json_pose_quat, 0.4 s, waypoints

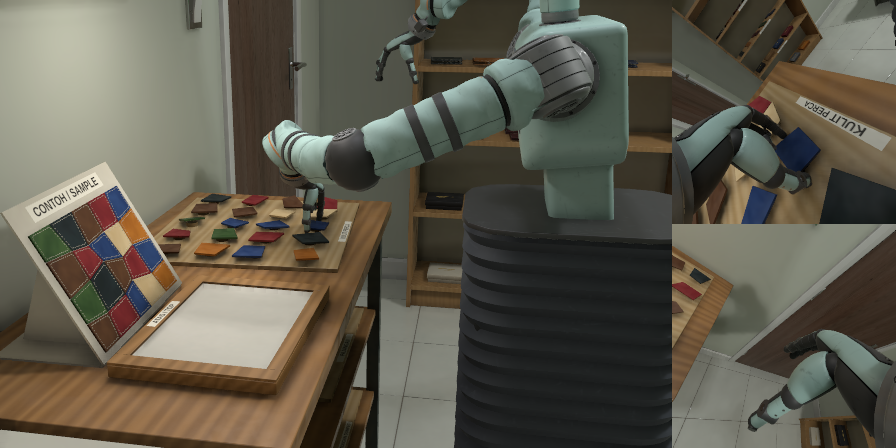R 361 -377 274, 0 0 -100, 91 -42 0, 81, tips 13 -10 103, 18 89 104, 3 90 105. L 480 -30 25, 0 0 -100, 12 99 0, 36, tips 13 -5 104, 13 -72 105, 5 -37 62. Base. Camera 146 1393 486, 19 -93 -30, -98 -20 0
{"right": {"position": [0.361, -0.377, 0.274], "rotation": [0.001, -0.843, -0.538, -0.002], "gripper": 0.081, "thumb": [0.013, -0.010, 0.103], "index": [0.018, 0.089, 0.104], "middle": [0.003, 0.090, 0.105]}, "left": {"position": [0.480, -0.030, 0.025], "rotation": [0.001, -0.062, -0.998, 0.001], "gripper": 0.036, "thumb": [0.013, -0.005, 0.104], "index": [0.013, -0.072, 0.105], "middle": [0.005, -0.037, 0.062]}, "base": [0.000, 0.000, 0.000]}

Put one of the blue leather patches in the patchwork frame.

{"left": {"position": [0.481, -0.029, 0.024], "rotation": [0.000, -0.058, -0.998, 0.001], "gripper": 0.029, "thumb": [0.013, -0.012, 0.104], "index": [0.013, -0.064, 0.105], "middle": [0.005, -0.037, 0.061]}, "base": [0.000, -0.001, -0.001]}
